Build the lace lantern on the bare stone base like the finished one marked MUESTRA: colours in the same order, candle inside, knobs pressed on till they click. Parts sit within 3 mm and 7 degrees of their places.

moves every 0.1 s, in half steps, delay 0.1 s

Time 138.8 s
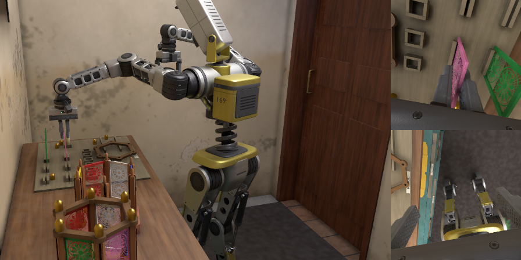C518 R470580692500600500573500568110e525540736 L366633632500600500406499467011e431558656

hold
L500500500500500500497
hold
hold
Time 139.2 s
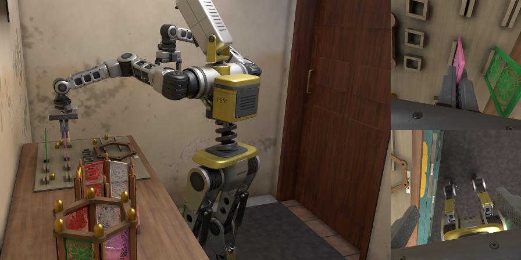C518 R470580692500600500573500568110e525540736 L366633632500600500406500467003e431558656

hold
L500484500e500484497
L501466496500500500505
L512446480500504500500
L522434462500510500500
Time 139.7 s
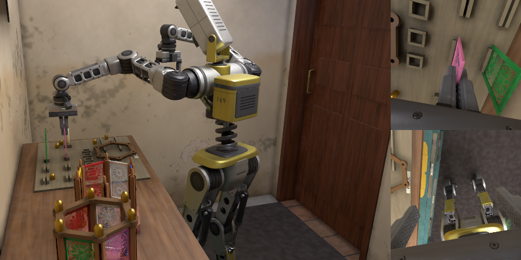C518 R470580692500600500573500568110e525540736 L367626630499600500405499468003e432553656

L536440440500516500500
L547456422500520500500
L550466413499520499500
L548466412499520499500
